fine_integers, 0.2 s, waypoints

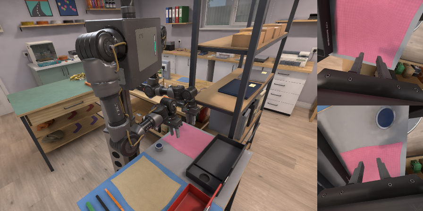R 263 15 93, 18 3 -98, -91 39 -15, 35. L 327 168 94, 10 -4 -99, -92 38 -10, 35. Base. Camera 463 -688 706, -34 80 -49, 93 37 -4
26309,1500,9305,-16373,24766,-1080,3509,32695,16832,9415,-17051,25637,-1271,3493,0,0,0

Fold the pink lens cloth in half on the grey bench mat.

28515,2856,4363,-16913,25669,60,3509,34857,18036,4360,-17112,25798,59,3557,3,0,-6
